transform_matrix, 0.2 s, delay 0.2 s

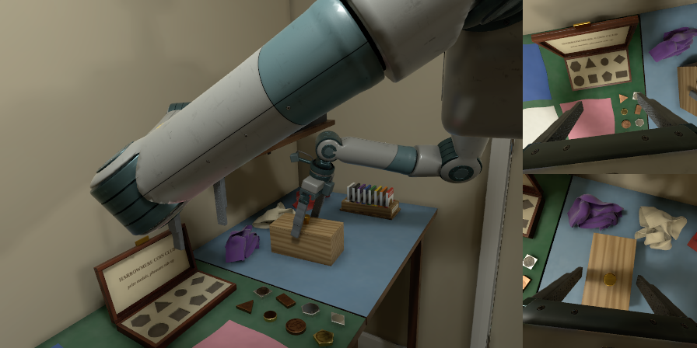R 560 -245 95, 31 2 -95, 9 -100 1, 128. L 614 122 217, 0 0 -100, 0 -100 0, 128. Base. Camera 8 659 589, 59 -75 -30, -80 -60 -8
right matrix: 0.946 0.087 0.311 0.560 0.085 -0.996 0.020 -0.245 0.312 0.008 -0.950 0.095; gripper: 0.128
left matrix: 1.000 0.000 -0.001 0.614 0.000 -1.000 0.001 0.122 -0.001 -0.001 -1.000 0.217; gripper: 0.128
base: 0.000 0.000 0.000

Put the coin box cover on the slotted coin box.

right matrix: 0.946 0.088 0.312 0.560 0.086 -0.996 0.018 -0.246 0.312 0.010 -0.950 0.070
left matrix: 1.000 0.000 -0.002 0.614 0.000 -1.000 0.001 0.122 -0.002 -0.001 -1.000 0.217
